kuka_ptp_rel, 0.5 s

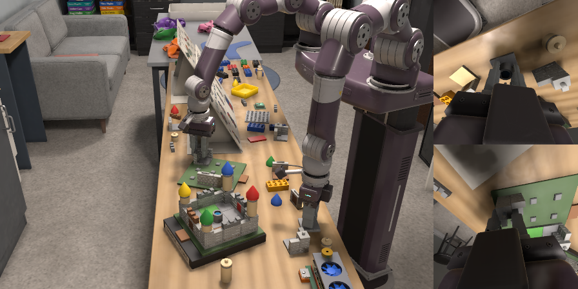R joints -10 60 23 67 -2 31 143, 520 -113 51, -1 -2 -100, -74 67 -1, 25. L joints 20 47 37 92 1 3 108, 370 299 24, 0 0 -100, 79 62 0, 25. Torso joints 804. Base. Camera 974 1058 770, -35 -80 -48, -91 40 0

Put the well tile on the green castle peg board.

R: PTP_REL {A1 0.07, A2 1.11, A3 -0.11, A4 -0.79, A5 0.01, A6 -0.16, A7 -0.08}
R: GRIP(0.0)
L: PTP_REL {A1 -0.03, A2 0.11, A3 -0.09, A4 -0.13, A5 -0.09, A6 0.16, A7 0.12}
L: GRIP(0.1)
